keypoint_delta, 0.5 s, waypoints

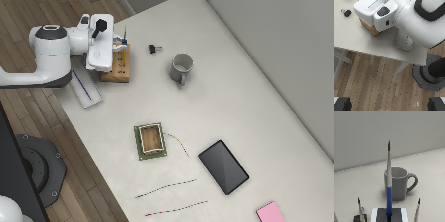R -18 867 551, 100 0 3, 3 0 -100, 4. L -299 731 739, 47 74 -48, -70 -2 -71, 80. Camera 1026, 14 93 34, 99 -15 0

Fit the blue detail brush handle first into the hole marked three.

R500508501500500494499500503 L500500500
